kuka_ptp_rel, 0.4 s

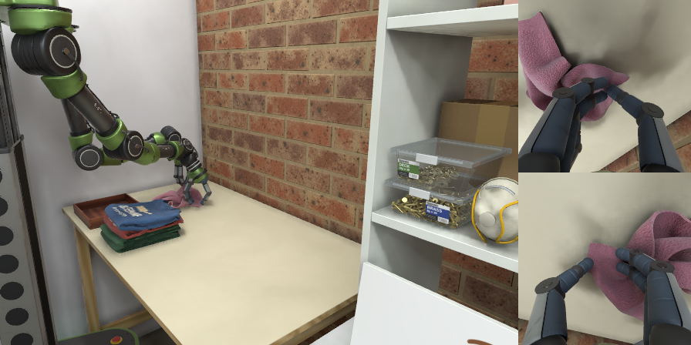R joints -45 34 48 -35 -73 -97, 537 172 21, -6 7 -100, -87 48 8, 31, tips 0 -25 145, 12 24 147, -12 24 146. L joints 11 1 103 -15 -70 -150, 514 321 63, -2 -8 -100, 78 62 -6, 0, tips 0 11 144, 12 -4 145, -12 -2 147. Torso joints 678. Base. Camera 196 -1382 587, 36 89 -27, 93 -38 0

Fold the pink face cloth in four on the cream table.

R: PTP_REL {A1 -0.56, A2 -0.28, A3 0.06, A4 -1.72, A5 0.14, A6 1.18}
R: GRIP(32.0)
R: SET_thumb({thumb_x 0.0, thumb_y 0.0, thumb_z 0.9})
L: PTP_REL {A1 0.02, A2 0.05, A3 -0.07, A4 0.02, A5 0.01, A6 -0.02}
